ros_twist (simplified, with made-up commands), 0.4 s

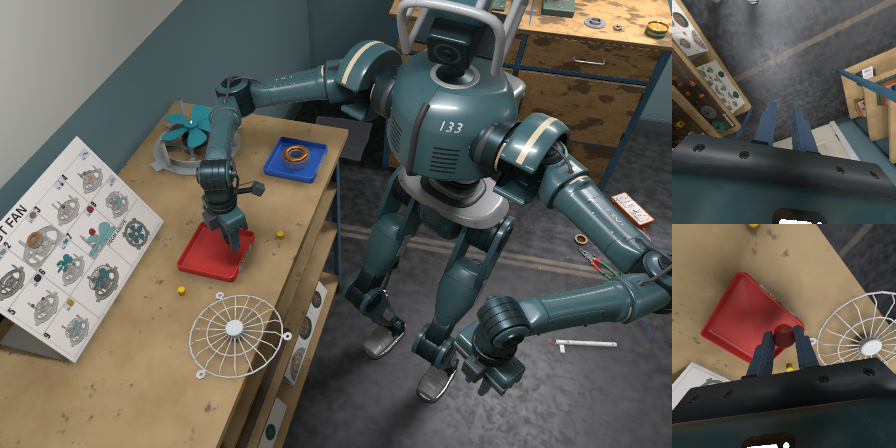R 485 -255 102, 1 0 -100, 15 99 0, 26. L 429 366 149, 0 0 -100, 20 98 0, 20. Base. Camera 903 475 1065, -48 -45 -75, -67 74 -2

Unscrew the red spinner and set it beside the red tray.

right_twist: {linear: {x: -0.156, y: 0.044, z: -0.087}, angular: {x: 0.00, y: 0.00, z: 0.00}}
right_gripper: {position: 0.000}
left_twist: {linear: {x: 0.000, y: 0.000, z: 0.000}, angular: {x: 0.00, y: 0.00, z: 0.00}}
left_gripper: {position: 0.020}
cmd_vel: {linear: {x: 0.000, y: 0.000}, angular: {z: 0.000}}
